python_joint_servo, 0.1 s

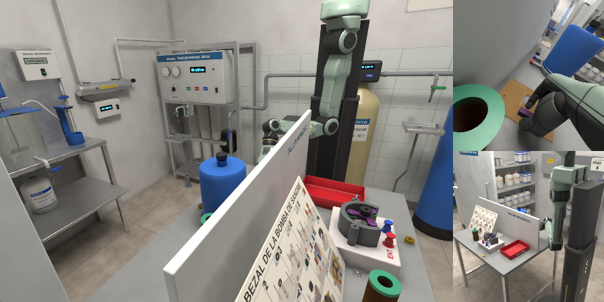R joints 42 -3 106 30 -79 -37, 469 -190 28, 1 15 -99, 100 -2 0, 13, tips 19 34 149, 21 78 150, 8 52 89, -13 49 80. Torso joints 705. Base. Camera 1381 85 576, -80 -46 -38, -47 88 -5
arm.servo_j([0.740, -0.051, 1.851, 0.520, -1.382, -0.653])
arm.gripper.move(0.013)
arm.move_thumb(0.019, 0.034, 0.149)
arm.move_index(0.021, 0.078, 0.150)
arm.move_middle(0.008, 0.052, 0.089)
arm.move_ring(-0.013, 0.049, 0.080)
torso.move(0.705)
base.move(0.000, 0.000, 0.000)

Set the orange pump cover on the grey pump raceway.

arm.gripper.move(0.005)
arm.move_thumb(0.019, 0.039, 0.149)
arm.move_index(0.021, 0.073, 0.150)
arm.move_middle(0.007, 0.052, 0.089)
